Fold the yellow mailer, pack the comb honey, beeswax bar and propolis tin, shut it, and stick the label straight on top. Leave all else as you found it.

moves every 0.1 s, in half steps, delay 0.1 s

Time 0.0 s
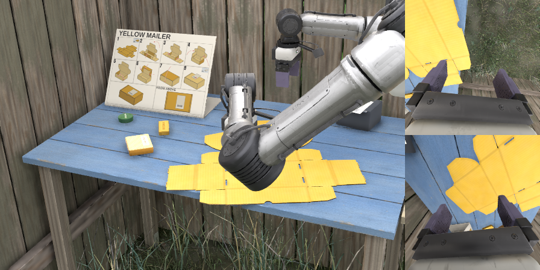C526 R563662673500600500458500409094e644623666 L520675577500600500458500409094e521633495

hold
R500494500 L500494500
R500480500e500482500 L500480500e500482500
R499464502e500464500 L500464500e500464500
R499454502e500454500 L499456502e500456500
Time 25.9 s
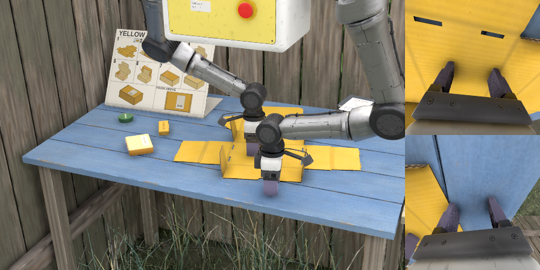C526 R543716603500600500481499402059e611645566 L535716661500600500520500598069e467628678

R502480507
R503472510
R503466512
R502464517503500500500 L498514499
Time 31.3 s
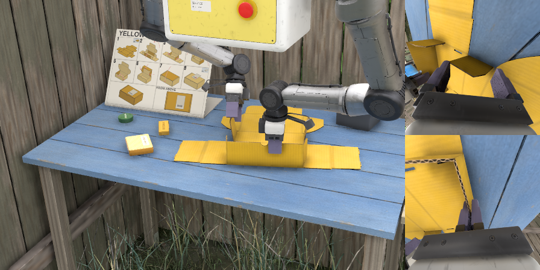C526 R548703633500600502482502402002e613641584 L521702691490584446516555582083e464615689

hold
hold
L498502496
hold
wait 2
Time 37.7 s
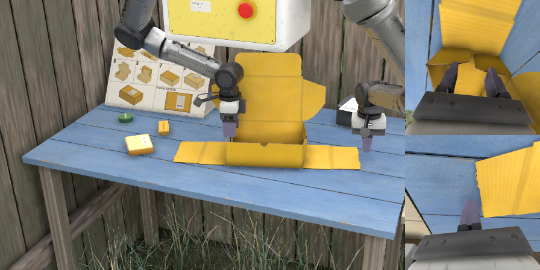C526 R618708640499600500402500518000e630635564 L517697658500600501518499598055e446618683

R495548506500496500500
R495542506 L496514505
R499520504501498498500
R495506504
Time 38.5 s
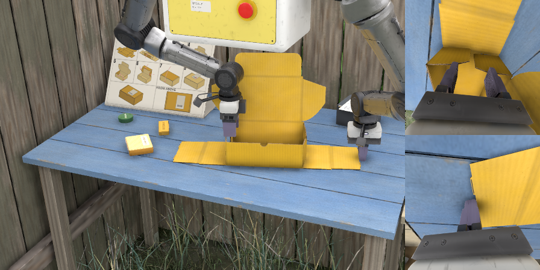C526 R616716641500600500401500516000e626637567 L517697658501600501518499598055e446618683

R490486503
R488474503
R486462502
R480452503
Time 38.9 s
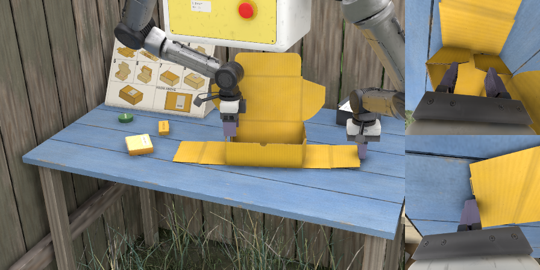C526 R615712641501600500401501517000e627636566 L517697658500600501518499598055e446618683

R472446504
R462444507
R462454507
R492494501
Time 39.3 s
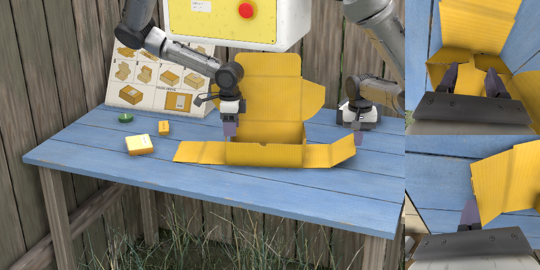C526 R611702642501600500401501517000e629636565 L517697658500600500518500598055e446618683

R525538497
R540566493
R535572494
R521558496
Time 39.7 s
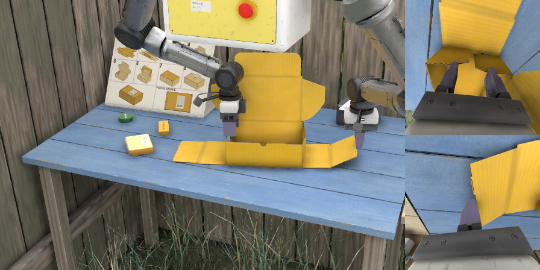C526 R614707642500600500401500516000e628636565 L517697658500600500518500598055e446618683

R507536498
R492516501
R484504501
R486492502500500507500
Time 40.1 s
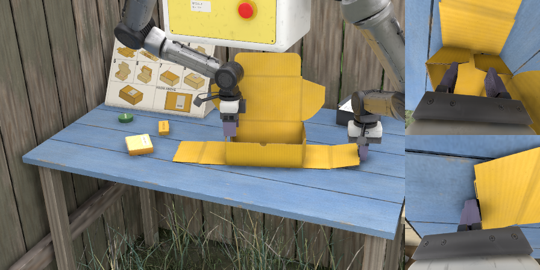C526 R616716641500600500401500516000e626637567 L517697658500600500518500598055e446618683

R490480500502500517500
R484464501505500526500
R480454500505500534510
R479448501505500536500
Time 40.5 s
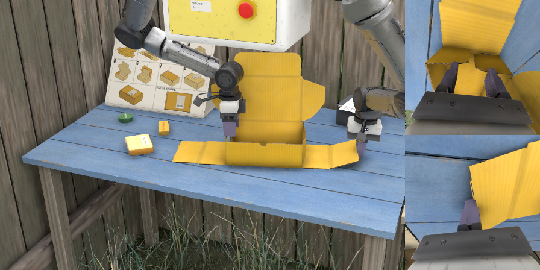C526 R614712642489599502402489517000e627637565 L517697658500600500518500598055e446618683

R478446503505500536524e522486487
R472446504505500536500
R468446506506500532534
R457448507503500525500
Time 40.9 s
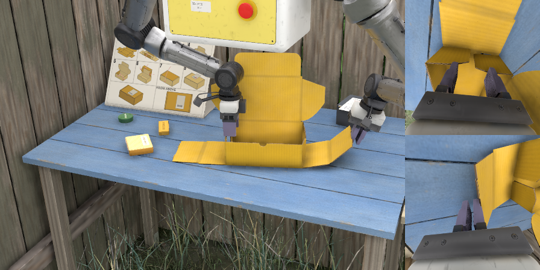C526 R609700642463593506409462516012e632634561 L517697658500600500518500598055e446618683

R448452508502500517530
R440460510501500508500
R433468509500500503526
R431482508
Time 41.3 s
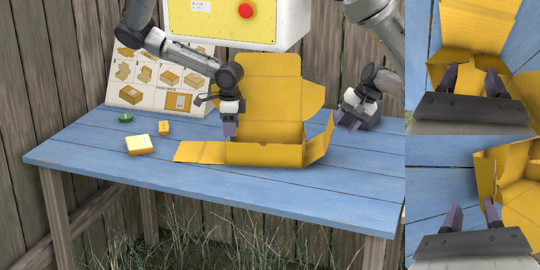C526 R596688645451587508414450515053e630635561 L517697658500600500518500598055e446618683

R431496508500498500522
R438510508
R447520507500500500520
R459530504
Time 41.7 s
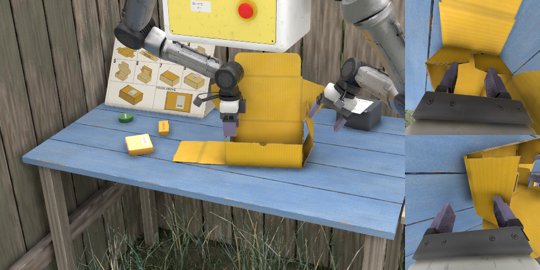C526 R584687647451587508414450514079e626638564 L517697658500600500518500598055e446618683

R470532503
R484520501
hold
hold
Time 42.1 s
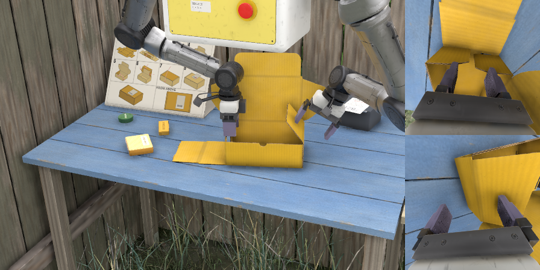C526 R577693648450586508415450514094e621641565 L517697658500600500518500598055e446618683

R483510502500500503488
R468516503501502506475
R464514505499502504500
R469510504499500502463
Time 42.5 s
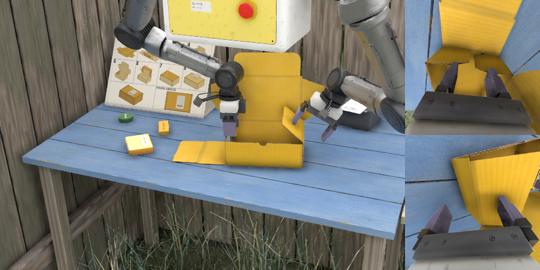C526 R574694648448585509416448514093e619642566 L517697658500600500518500598055e446618683

R475506503
R480506503499500494474
R487504500498500489500
R493504500498500483500 L497514500500500500491
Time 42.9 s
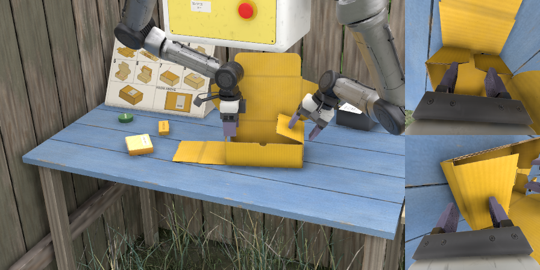C526 R569696649449585509416448515058e615643567 L517697658500600500518500598055e446618683

R498504499498500483500
R498508499498500483500
R498514499496500479500
R497522500495500474500 L497510500
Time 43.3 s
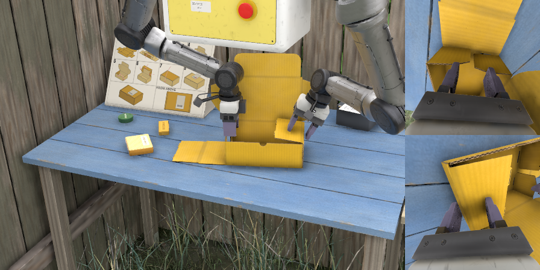C526 R568697649461592507410460516050e613644570 L517697658501600500518499598046e446618683

R497528500495500471500
R497530500496500469500
R498532499495500466500
R498534499494500468494
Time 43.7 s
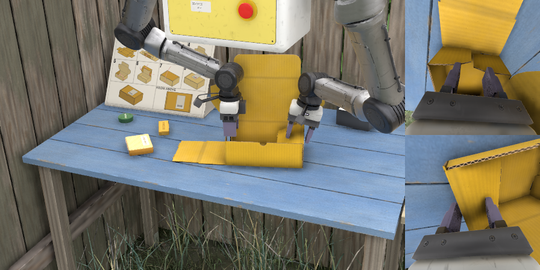C526 R567702649478598504404478517050e610645574 L517697658501600500518499598046e446618683

R501534498495500474500
R507530498496500479481
R510518497498500489500 L497510500
R510508497500500497490
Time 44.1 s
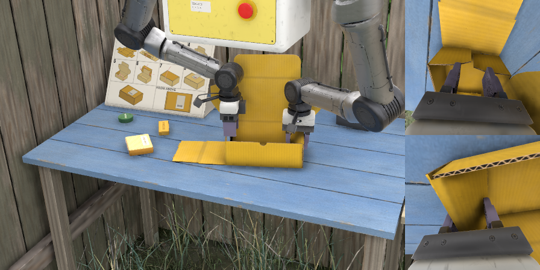C526 R568708649498600500402498518038e606646578 L517697658501600500518499598046e446618683

R507502498500500500490
R510498497500500500490
R512498497500498500490
R515498496500498500490
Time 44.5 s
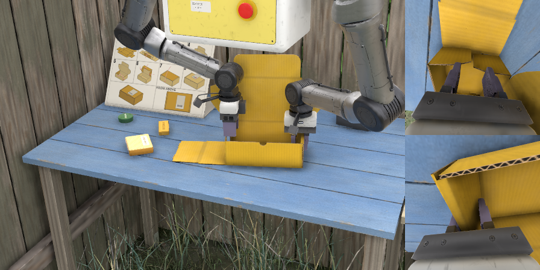C526 R570708649499600500402499518023e607645578 L517697658501600500518499598046e446618683

R514498495500500497490
R510496497501500496490
R507496498500500497491
R504494498
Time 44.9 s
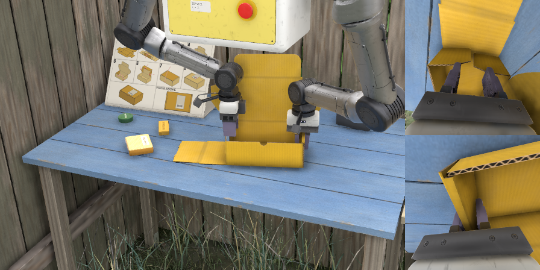C526 R571708649499600500402499518016e608645577 L517697658500600500518499598046e446618683

R501494498
R501496498500498497495
R501502498500498497495
R500510500
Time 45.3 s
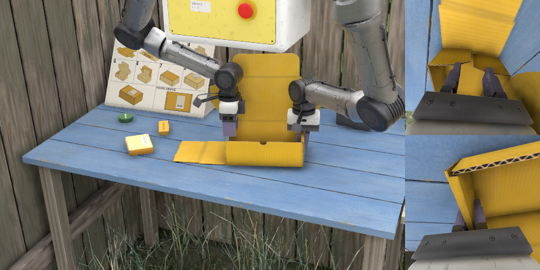C526 R571707648500600500402500518010e608645577 L517697658500600501518499598046e446618683

R500516500
R498518499
R498522499
R498528499
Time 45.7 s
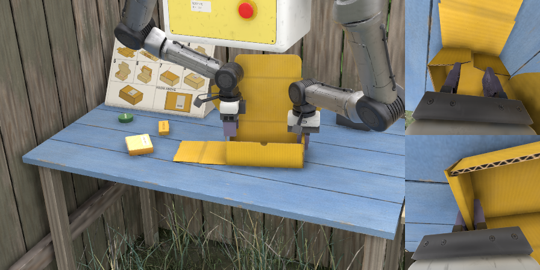C526 R572709649500600500402500518009e607645577 L517697658500600500518500598046e446618683

R497528498
R497528498
R496528495
R496530495
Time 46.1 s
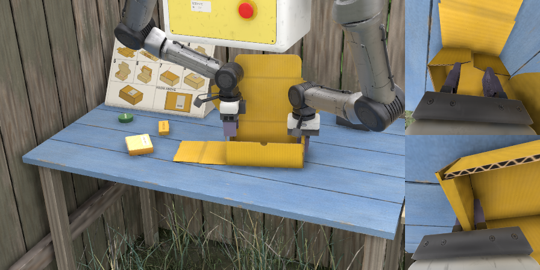C526 R572711649500600500402500518009e607645578 L517697658500600500518500598046e446618683

R496530495
hold
R496530495
hold
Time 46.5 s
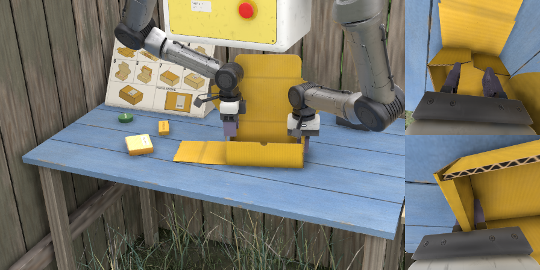C526 R572711649501600501402501518009e606645578 L517697658500600500518499598046e446618683

hold
R496530495499498502505 L497498500
L493484500500496500495
L474466498500478500500
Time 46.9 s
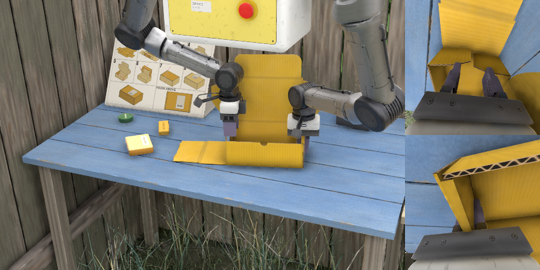C526 R572711649501600501402500518009e606645578 L517697658500600500518500598046e446618683

L451456498500456500486
L435472496498440499500e431478482
L426492494498430499488e428480473
L424500495499428502500
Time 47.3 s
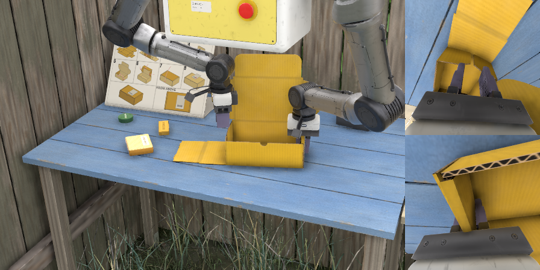C526 R572711649500600501402500518014e607645577 L507690658501600500483500598028e431613680

L422504496499428502492
L422514501500426500500
L421526508502426501493
L418544518500428500500
